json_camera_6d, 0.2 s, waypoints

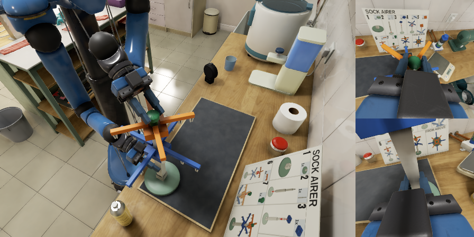R -70 178 752, 84 54 -10, -50 66 -56, 26. L -66 -10 524, 58 81 1, -73 53 -44, 35. Base. Camera 1832, 0 -65 -76
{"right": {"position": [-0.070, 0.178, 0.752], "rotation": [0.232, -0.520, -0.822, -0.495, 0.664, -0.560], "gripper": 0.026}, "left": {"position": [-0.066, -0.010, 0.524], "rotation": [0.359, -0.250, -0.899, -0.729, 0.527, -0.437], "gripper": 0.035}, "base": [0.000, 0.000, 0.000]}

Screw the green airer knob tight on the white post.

{"right": {"position": [-0.069, 0.178, 0.752], "rotation": [0.224, -0.522, -0.823, -0.492, 0.669, -0.558], "gripper": 0.014}, "left": {"position": [-0.065, -0.008, 0.524], "rotation": [0.220, -0.178, -0.959, -0.905, 0.330, -0.269], "gripper": 0.029}, "base": [0.000, 0.000, 0.000]}
